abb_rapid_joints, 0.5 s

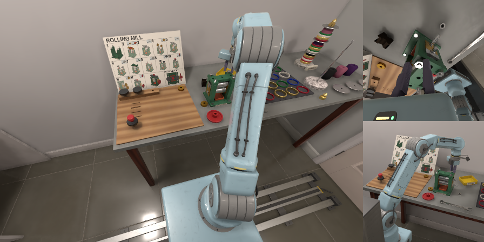R joints 20 34 -10 71 -20 89 168, 587 -248 162, 1 0 -100, -69 -72 0, 25. Torso joints 375. Base. Camera 14 166 557, 61 -16 -78, -25 -97 0
MoveAbsJ [19.6,34.3,-9.9,71.2,-20.2,88.8,168.2], vmax, fine, tool0;
g_MoveTo 25.1;
Set_torso [375.2];
Set_base [0.0,0.0,0.0];

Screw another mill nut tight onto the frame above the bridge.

MoveAbsJ [25.2,35.4,-0.7,68.8,-25.8,90.1,126.0], vmax, fine, tool0;
